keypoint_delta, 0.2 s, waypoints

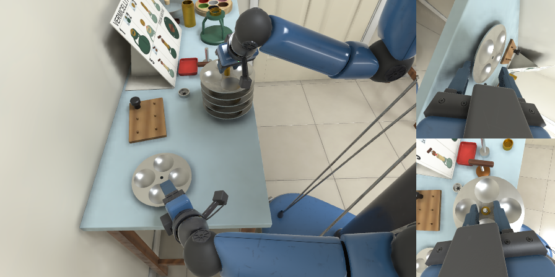R 29 450 618, -21 80 57, 94 0 34, 33. L -129 581 271, -42 54 73, -27 -84 46, 60. Base. Camera 1442, -5 79 61, 100 6 0

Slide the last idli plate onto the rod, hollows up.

R498497499501501500501500500 L498507503498477506495491512 B500500500
